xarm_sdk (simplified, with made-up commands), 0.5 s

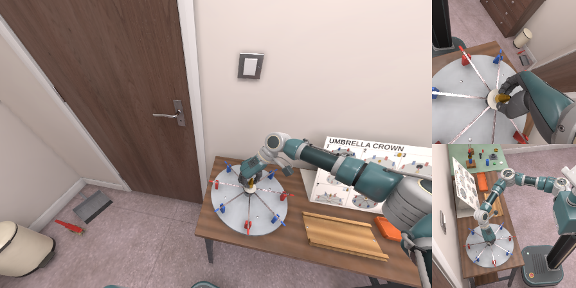R 512 7 97, 9 -14 -99, -51 84 -16, 18, tips 15 30 124, 24 62 125, 6 63 125, -10 42 56, -22 41 51. Base. Camera 133 27 638, 70 26 -67, 34 -94 0
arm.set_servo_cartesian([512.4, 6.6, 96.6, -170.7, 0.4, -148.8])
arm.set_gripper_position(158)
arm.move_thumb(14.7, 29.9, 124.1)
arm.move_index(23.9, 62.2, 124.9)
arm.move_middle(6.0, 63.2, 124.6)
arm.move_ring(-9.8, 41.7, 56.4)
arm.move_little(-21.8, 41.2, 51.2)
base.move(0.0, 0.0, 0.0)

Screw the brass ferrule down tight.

arm.set_servo_cartesian([515.4, 6.4, 96.8, -171.3, 0.8, -203.5])
arm.set_gripper_position(24)
arm.move_thumb(17.8, 46.2, 119.0)
arm.move_index(22.2, 54.6, 122.3)
arm.move_middle(5.6, 55.5, 121.7)
arm.move_ring(-10.3, 43.0, 55.7)
arm.move_little(-21.3, 40.8, 51.2)
base.move(0.0, -0.2, 0.0)
